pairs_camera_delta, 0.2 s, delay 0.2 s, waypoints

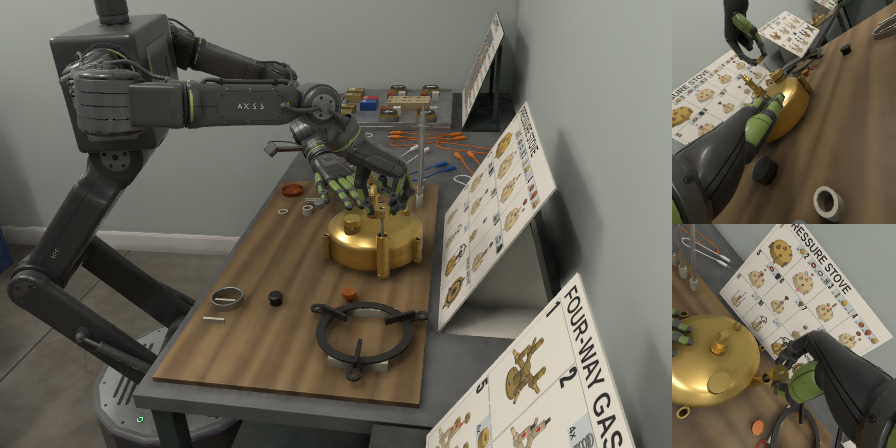R 80 -30 1002, 5 88 47, 99 -12 11, 23, tips 15 26 125, 24 64 126, 6 65 125, -10 44 56, -22 42 51. L 2 -19 1265, 21 96 16, -41 -6 91, 32, tips 55 -104 74, 27 -144 95, 4 -157 97, -18 -147 95, -40 -123 85. Base. Camera 601, -5 -88 -46

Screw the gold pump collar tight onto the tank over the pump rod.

R: position x=+1 y=+0 z=+0 rotation rx=+0.0 ry=+0.0 rz=+0.0 grip=-15 thumb thumb_x=+1 thumb_y=+19 thumb_z=-5 index index_x=-2 index_y=-10 index_z=-3 middle middle_x=+0 middle_y=-7 middle_z=-3 ring ring_x=+0 ring_y=+0 ring_z=+0 little little_x=+0 little_y=+0 little_z=+0 | L: position x=+0 y=+14 z=+11 rotation rx=+0.9 ry=-0.4 rz=+0.5 grip=-12 thumb thumb_x=+0 thumb_y=+0 thumb_z=+0 index index_x=+0 index_y=+2 index_z=+3 middle middle_x=+0 middle_y=+4 middle_z=+4 ring ring_x=+0 ring_y=+1 ring_z=+1 little little_x=+0 little_y=+0 little_z=+0 | base forward=+0 left=+0 turn_left=+0.0
